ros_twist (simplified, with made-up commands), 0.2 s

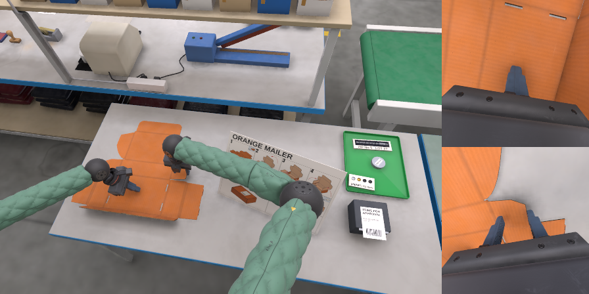R 798 -235 35, 2 5 -100, -36 -93 -5, 47. L 763 -35 18, -7 -42 -90, -94 34 -8, 0. Base. Camera 205 -362 1125, 53 -5 -85, -19 -98 -6

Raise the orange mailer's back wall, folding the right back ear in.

right_twist: {linear: {x: 0.013, y: 0.025, z: 0.060}, angular: {x: 0.00, y: 0.00, z: 0.00}}
right_gripper: {position: 0.045}
left_twist: {linear: {x: 0.000, y: 0.000, z: 0.000}, angular: {x: 0.00, y: 0.00, z: 0.00}}
left_gripper: {position: 0.000}
cmd_vel: {linear: {x: 0.000, y: 0.000}, angular: {z: 0.00}}
